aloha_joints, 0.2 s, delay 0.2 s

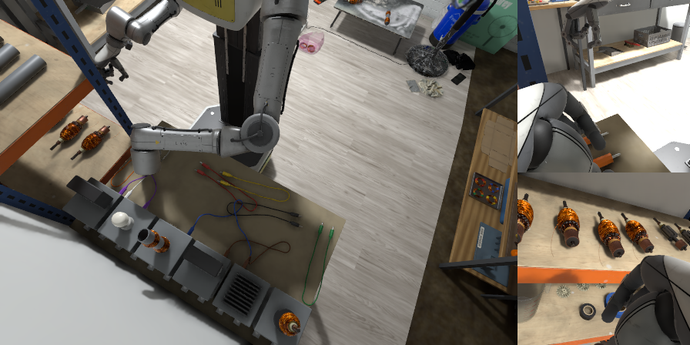R joints -34 11 -12 134 -12 -65 49, 327 -330 847, 12 17 -98, 82 -57 0, 13, tips 16 30 122, 18 72 124, 7 47 80, -11 44 71. L joints 49 28 -67 88 103 -72 -36, 440 6 850, -52 11 -85, 21 98 -1, 12, tips 16 -31 122, 18 -71 123, 7 -47 80, -11 -43 71. Torso joints 840. Base. Camera 739 484 1720, -38 -13 -92, -49 87 8
[0.853, 0.488, -1.165, 1.535, 1.801, -1.260, -0.636, 0.12, 0.016, -0.031, 0.122, 0.018, -0.071, 0.123, 0.007, -0.047, 0.080, -0.011, -0.043, 0.071, -0.599, 0.198, -0.205, 2.343, -0.217, -1.126, 0.852, 0.13, 0.016, 0.030, 0.122, 0.018, 0.072, 0.124, 0.007, 0.047, 0.080, -0.011, 0.044, 0.071, 0.840, 0.000, 0.000, 0.000]

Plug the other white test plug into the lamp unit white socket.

[0.844, 0.498, -1.170, 1.552, 1.795, -1.257, -0.637, 0.09, 0.017, -0.034, 0.122, 0.018, -0.068, 0.123, 0.006, -0.047, 0.080, -0.011, -0.043, 0.071, -0.599, 0.198, -0.205, 2.343, -0.217, -1.126, 0.852, 0.13, 0.017, 0.029, 0.122, 0.018, 0.072, 0.124, 0.007, 0.047, 0.079, -0.011, 0.044, 0.070, 0.840, 0.000, 0.000, 0.000]
